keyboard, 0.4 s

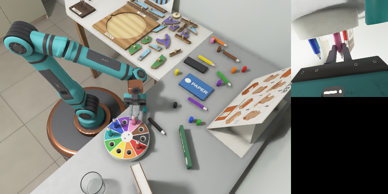R -64 938 489, -5 14 -99, 100 0 -5, 19. Base. Camera 1027, -1 84 54, 100 1 0

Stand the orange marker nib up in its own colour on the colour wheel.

> f1 z15
